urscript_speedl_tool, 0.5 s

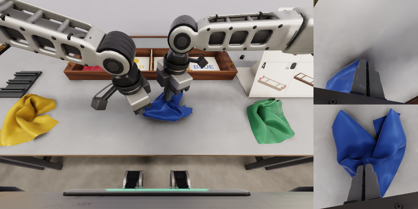R 38 343 272, -9 99 -5, 50 1 -87, 2. L -54 343 219, 9 99 5, -50 0 87, 2. Base. Head 0 55. Camera 408, 0 82 57, 100 0 0

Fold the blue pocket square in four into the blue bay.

speedl(in_tool([-0.095, 0.000, 0.052, 0.00, 0.00, 0.00]), a=5) # right
rq_move(254) # right
speedl(in_tool([0.105, 0.000, 0.032, 0.00, 0.00, 0.00]), a=5) # left
rq_move(255) # left
set_base([0.000, 0.000, 0.000])
set_head([0.00, 0.00])
